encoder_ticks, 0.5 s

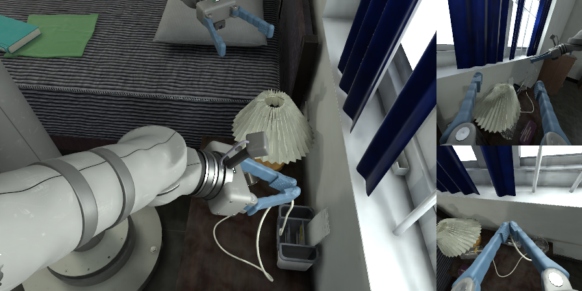R joints 83 32 -127 100 164 46 98, 637 -89 348, 74 35 -58, 42 -91 0, 0. L joints -9 34 3 89 -70 59 -114, 512 296 371, 67 -74 -7, -74 -67 -1, 124. Camera 574 -380 814, -12 61 -78, 98 19 0
2988,2412,605,3180,3909,2574,3160,0,1942,2435,2080,3064,1255,2719,750,124

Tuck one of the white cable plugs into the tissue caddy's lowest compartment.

2973,2410,612,3156,3903,2557,3167,0,1942,2435,2080,3064,1255,2720,750,124
